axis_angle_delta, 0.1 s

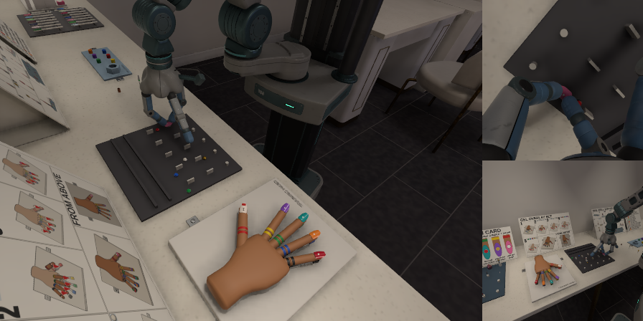R 468 -134 38, 0 0 -100, 97 -25 0, 6, tips 0 -14 158, 123 0 139, 0 11 158, -123 0 139. Base. Camera 860 379 510, -60 -38 -70, -61 79 9

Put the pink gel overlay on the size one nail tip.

position: 0.0 0.0 -0.1; rotation: 0.24 0.97 0.03 0.1; gripper: 0.0; thumb: 0.0 0.4 -0.2; index: -0.4 0.0 0.3; middle: 0.0 -0.4 -0.3; ring: 0.6 0.0 0.5
base: 0.0 0.0 0.0
